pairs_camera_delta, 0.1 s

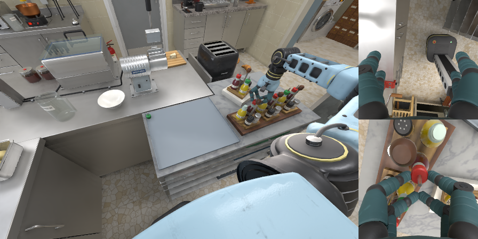R 409 -106 683, 0 61 79, -74 -53 41, 21, tips 19 -17 130, 19 20 131, -19 7 127, -19 -5 127. L -464 149 208, 0 61 79, 87 -39 31, 112, tips 19 66 131, 19 -66 131, -19 -66 131, -19 66 131. Base. Head -30 52. Camera 612, 0 -61 -79

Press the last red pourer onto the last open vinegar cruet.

R: position x=+0 y=+1 z=+1 grip=-15 thumb thumb_x=+0 thumb_y=+13 thumb_z=-5 index index_x=+0 index_y=-22 index_z=-9 middle middle_x=+0 middle_y=-7 middle_z=-4 ring ring_x=+0 ring_y=+8 ring_z=-4 | L: position x=+0 y=+0 z=+0 | head pan=+0.1 tilt=+0.0
